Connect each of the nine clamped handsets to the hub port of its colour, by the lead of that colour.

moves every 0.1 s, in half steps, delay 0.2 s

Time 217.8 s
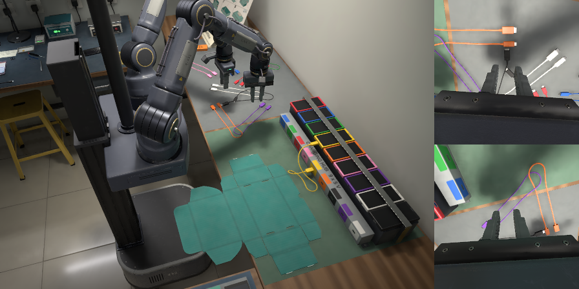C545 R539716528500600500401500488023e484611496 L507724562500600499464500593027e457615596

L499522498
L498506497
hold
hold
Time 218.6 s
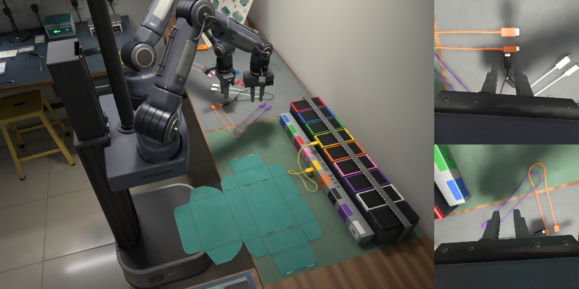C545 R539716528500600500401500488023e484611496 L507736563500600500463500593027e465621597

L500544500
L499530498
L499514498
hold
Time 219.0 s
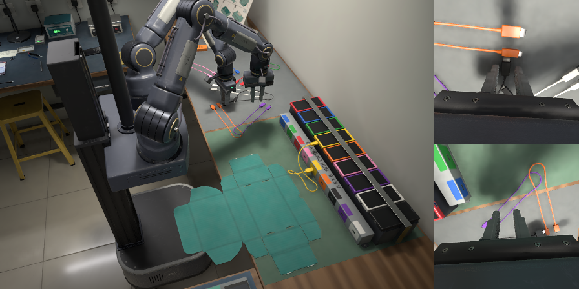C545 R539716528500600500401500488023e484611496 L508747564500600500455500589027e472628598

L499498498
L499498498500500500473
hold
hold
hold
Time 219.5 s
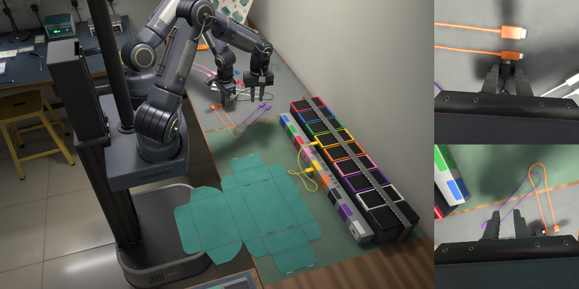C545 R539716528500600500401500488023e484611496 L508748564500600500455500589027e472629597

hold
hold
L499476503
R498500501 L502454515500498500500
R491502517500506500500 L507450550500490500500
